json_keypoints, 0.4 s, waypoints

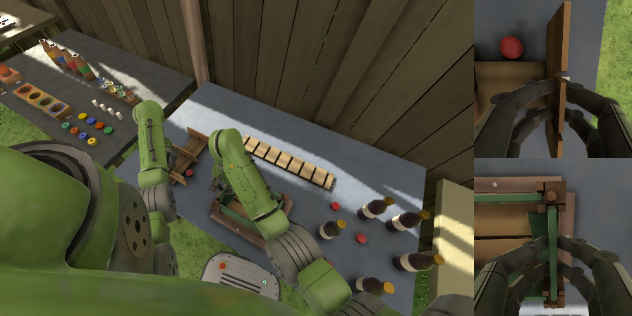R 370 152 104, -6 1 -100, 19 98 0, 5, tips 19 -10 147, 18 11 147, -18 11 147, -18 -10 147. L 377 416 78, -24 -7 -97, -95 19 22, 0, tips 18 11 148, 18 -4 144, -18 -5 144, -18 11 147. Base. Camera 97 24 797, 49 16 -85, 32 -95 0
{"right": {"points": [377.1, 151.1, 223.9, 367.3, 139.9, 104.1, 372.0, 164.6, 104.1], "thumb": [18.9, -10.1, 147.1], "index": [18.4, 11.0, 147.3], "middle": [-18.4, 10.9, 147.3], "ring": [-18.4, -10.5, 147.3]}, "left": {"points": [405.7, 424.2, 193.9, 367.2, 418.1, 79.9, 386.3, 414.2, 75.5], "thumb": [18.0, 11.3, 147.7], "index": [18.4, -3.6, 143.6], "middle": [-18.4, -4.8, 144.4], "ring": [-18.4, 10.5, 146.6]}, "base": [0.0, 0.0, 0.000]}

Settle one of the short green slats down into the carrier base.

{"right": {"points": [376.9, 150.7, 223.5, 367.6, 142.0, 103.7, 371.3, 161.6, 103.7], "thumb": [18.5, 12.6, 133.7], "index": [18.4, -21.5, 126.6], "middle": [-18.4, -21.6, 126.5], "ring": [-18.4, 22.6, 126.5]}, "left": {"points": [405.9, 423.8, 191.5, 367.6, 417.7, 77.6, 386.7, 413.8, 73.1], "thumb": [18.0, -14.0, 134.5], "index": [18.4, 25.1, 125.6], "middle": [-18.4, 27.0, 123.4], "ring": [-17.9, -22.3, 127.0]}, "base": [0.1, 0.0, 0.000]}
